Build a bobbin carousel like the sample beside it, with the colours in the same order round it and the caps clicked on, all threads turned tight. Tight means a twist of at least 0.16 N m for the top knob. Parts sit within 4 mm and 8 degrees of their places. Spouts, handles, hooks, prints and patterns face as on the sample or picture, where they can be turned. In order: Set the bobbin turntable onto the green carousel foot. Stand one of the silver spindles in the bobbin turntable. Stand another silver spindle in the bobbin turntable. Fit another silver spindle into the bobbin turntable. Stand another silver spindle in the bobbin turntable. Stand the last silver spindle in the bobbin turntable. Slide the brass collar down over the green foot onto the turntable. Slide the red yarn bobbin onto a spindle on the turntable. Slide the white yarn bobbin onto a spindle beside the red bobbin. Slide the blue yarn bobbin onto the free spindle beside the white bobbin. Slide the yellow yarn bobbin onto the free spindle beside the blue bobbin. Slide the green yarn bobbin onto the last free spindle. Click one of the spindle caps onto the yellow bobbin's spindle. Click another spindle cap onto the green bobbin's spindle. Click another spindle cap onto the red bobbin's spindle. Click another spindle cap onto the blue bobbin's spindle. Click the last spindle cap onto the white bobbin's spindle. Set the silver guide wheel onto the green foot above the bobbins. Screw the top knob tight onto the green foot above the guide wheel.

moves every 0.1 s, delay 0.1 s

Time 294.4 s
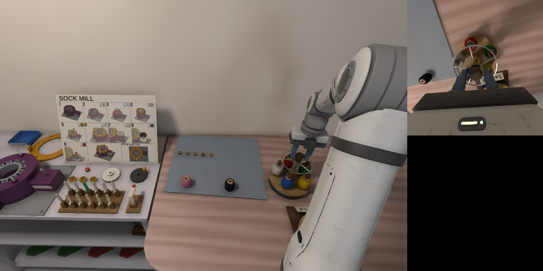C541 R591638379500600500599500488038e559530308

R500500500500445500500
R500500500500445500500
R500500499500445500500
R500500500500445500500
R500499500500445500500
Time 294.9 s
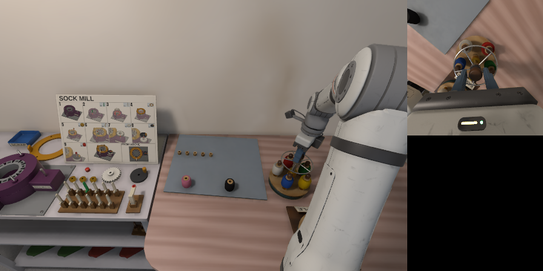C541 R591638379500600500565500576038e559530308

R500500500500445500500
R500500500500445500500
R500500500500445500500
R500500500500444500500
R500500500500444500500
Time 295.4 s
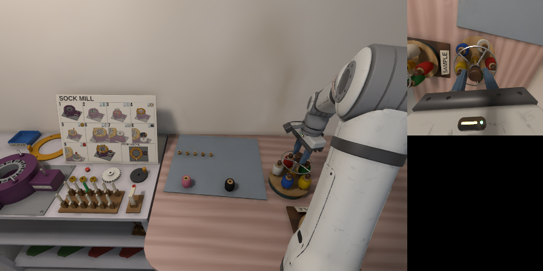C541 R591638379500600500472500596038e559530308

R500499499500449500500
R500499500500467500500
hold
hold
R500500500500500500500
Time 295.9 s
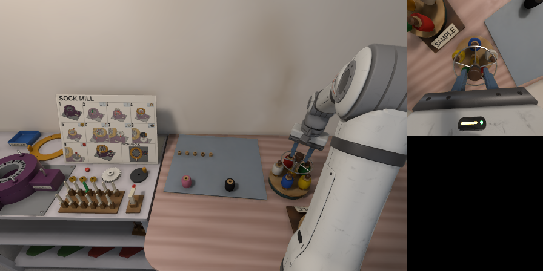C541 R591638379500600500417500556038e559530308

hold
R500500499500500500488
hold
hold
hold
hold
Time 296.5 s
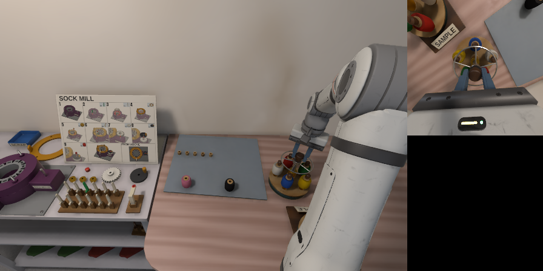C541 R591638379500600500417500555029e559530308

hold
R500500501500522500500
R500500501500544500500
R500500500500555500500
R500500500500555500500
R500500500500555500500
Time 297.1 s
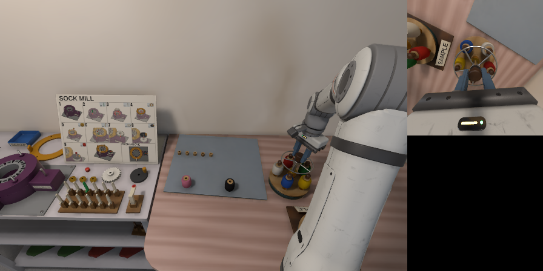C541 R591638379500600500462500593029e559530308

R500500500500555500500
R500500499500555500500
R500500499500555500500
R500500499500556500500
R500500499500556499500
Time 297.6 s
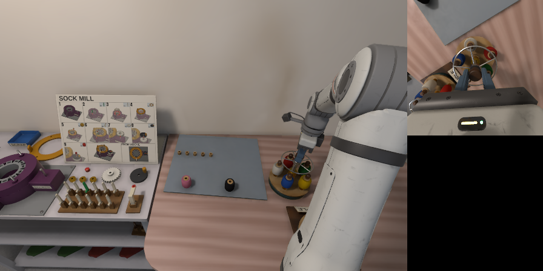C541 R591638379500600500556500583029e559530308

R500500498500555499500
R500500498500555500500
R500500498500555500500
R499500498500555500500
R499500498500555500500
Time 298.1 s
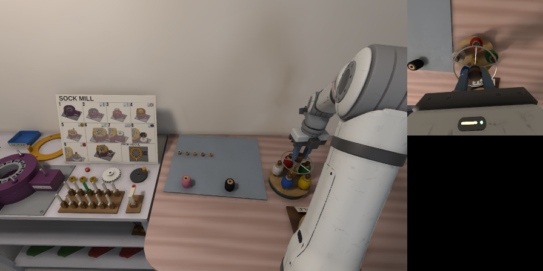C541 R591638379500600500600500498029e559530308

R499500498499556500500
R498500498499556500500
R498500498500555500500
R498500498500555500500
R498500498500555500500
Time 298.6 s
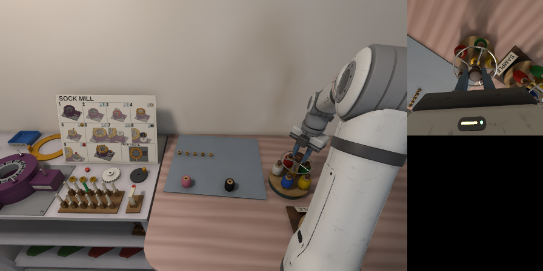C541 R591638379500600501553500415029e559530308

R497500499500555501500
R497500499500555501500
R497500499500555501500
R497500500500555500500
R497500500500556500500
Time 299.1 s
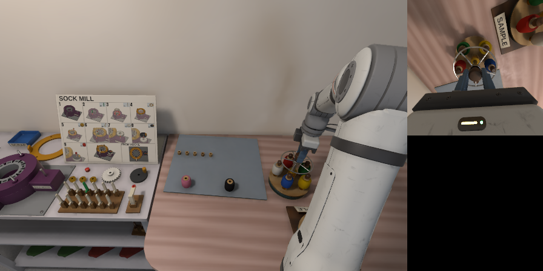C541 R591638379500600500458500409029e559530308

R498500500500556500500
R498500500501555500500
R498500501501555500500
R498500501501555500500
R499500501501551500500
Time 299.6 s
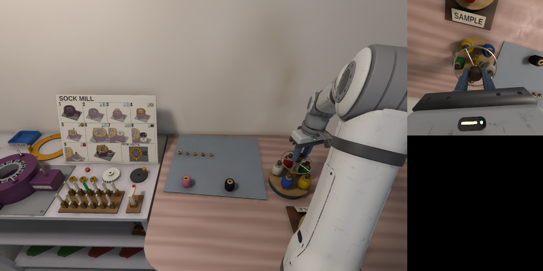C541 R591638379500600500401500486029e559530308

R499500501500533500500
R499500501500514500500
hold
hold
R499500501500499500510
hold
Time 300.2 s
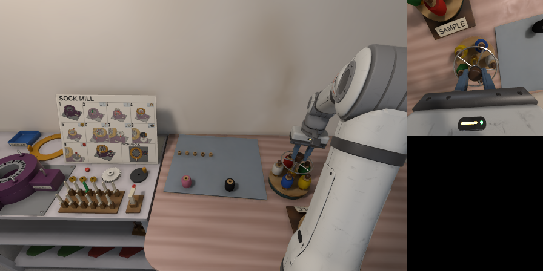C541 R591638379500600500403500525029e559530308

hold
hold
hold
hold
R500499500501478500500
R500499500501456500500
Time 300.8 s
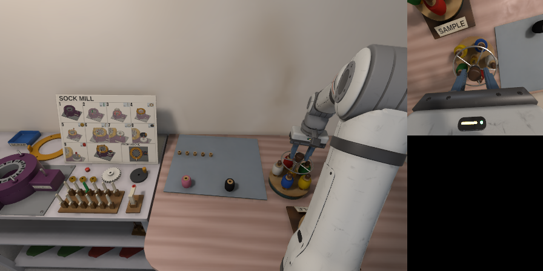C541 R591639379500600500403500524039e559530308

R500500499500446500500
R500500500499445500500
R500500500500445500500
R500500500500445500500
R500500499500445500500
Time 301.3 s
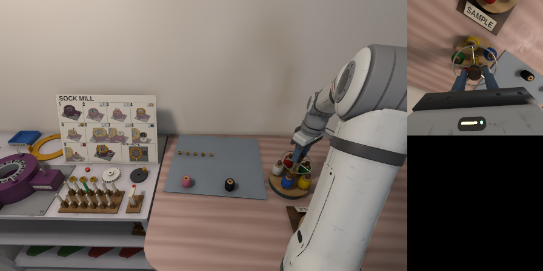C541 R591638379500600500420500440039e559530308

R500500500500445500500
R500500500500445501500
R500499500499445501500
R500500500499445500500
R500500500500445500500
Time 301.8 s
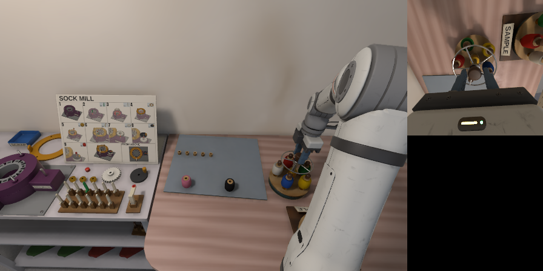C541 R591638379500600500506500400039e559530308

R500500499500445500500
R501499500500445500500
R500500500500445500500
R500500500500445500500
R500500500500444500500
